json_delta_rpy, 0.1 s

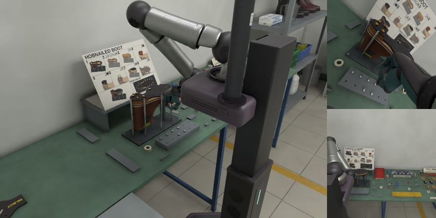R 360 -27 179, 3 0 -100, 100 1 3, 2, tips 18 34 106, 18 57 108, 7 44 67, -10 41 60, -21 40 54. Base. Camera -424 847 846, 60 -63 -49, -73 -69 0

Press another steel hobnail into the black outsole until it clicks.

{"arm": {"position": {"x": 11.4, "y": -6.8, "z": 18.1}, "grip": 0.00}}
